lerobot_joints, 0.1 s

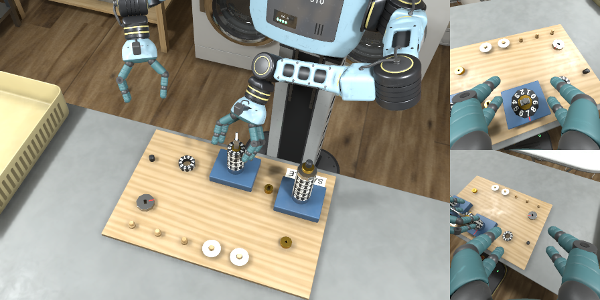R joints 19 62 2 126 78 -82 92, 483 -263 249, 54 38 -75, 57 -82 0, 71, tips 19 -44 131, 19 44 131, -19 44 131, -19 -44 131. L joints 101 15 -110 118 -131 76 14, 461 -30 141, 65 -11 -76, -17 -99 0, 77, tips 19 47 132, 19 -46 131, -19 -46 131, -19 46 131. Torso joints 731. Camera 1116 266 1111, -53 -26 -81, -44 90 0
{"right_j1.pos": 18.8, "right_j2.pos": 62.1, "right_j3.pos": 1.5, "right_j4.pos": 125.8, "right_j5.pos": 77.8, "right_j6.pos": -81.6, "right_j7.pos": 91.6, "right_grip.pos": 64, "right_thumb_x.pos": 18.6, "right_thumb_y.pos": -43.8, "right_thumb_z.pos": 130.9, "right_index_x.pos": 18.6, "right_index_y.pos": 43.6, "right_index_z.pos": 131.3, "right_middle_x.pos": -18.6, "right_middle_y.pos": 43.8, "right_middle_z.pos": 131.4, "right_ring_x.pos": -18.6, "right_ring_y.pos": -44.0, "right_ring_z.pos": 130.7, "left_j1.pos": 100.7, "left_j2.pos": 15.3, "left_j3.pos": -109.8, "left_j4.pos": 117.6, "left_j5.pos": -131.2, "left_j6.pos": 75.6, "left_j7.pos": 13.5, "left_grip.pos": 69, "left_thumb_x.pos": 18.6, "left_thumb_y.pos": 47.2, "left_thumb_z.pos": 131.6, "left_index_x.pos": 18.6, "left_index_y.pos": -46.1, "left_index_z.pos": 131.5, "left_middle_x.pos": -18.6, "left_middle_y.pos": -46.0, "left_middle_z.pos": 131.4, "left_ring_x.pos": -18.6, "left_ring_y.pos": 46.4, "left_ring_z.pos": 131.2, "t1.pos": 731.1}

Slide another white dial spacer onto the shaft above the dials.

{"right_j1.pos": 18.8, "right_j2.pos": 62.0, "right_j3.pos": 1.5, "right_j4.pos": 125.8, "right_j5.pos": 77.8, "right_j6.pos": -81.6, "right_j7.pos": 91.6, "right_grip.pos": 64, "right_thumb_x.pos": 18.6, "right_thumb_y.pos": -44.0, "right_thumb_z.pos": 130.9, "right_index_x.pos": 18.6, "right_index_y.pos": 43.9, "right_index_z.pos": 131.3, "right_middle_x.pos": -18.6, "right_middle_y.pos": 43.7, "right_middle_z.pos": 131.5, "right_ring_x.pos": -18.6, "right_ring_y.pos": -44.0, "right_ring_z.pos": 130.4, "left_j1.pos": 101.8, "left_j2.pos": 15.9, "left_j3.pos": -108.6, "left_j4.pos": 115.1, "left_j5.pos": -129.0, "left_j6.pos": 73.5, "left_j7.pos": 9.4, "left_grip.pos": 75, "left_thumb_x.pos": 18.6, "left_thumb_y.pos": 50.2, "left_thumb_z.pos": 131.3, "left_index_x.pos": 18.6, "left_index_y.pos": -51.0, "left_index_z.pos": 131.1, "left_middle_x.pos": -18.6, "left_middle_y.pos": -51.0, "left_middle_z.pos": 131.4, "left_ring_x.pos": -18.6, "left_ring_y.pos": 50.4, "left_ring_z.pos": 131.2, "t1.pos": 731.1}
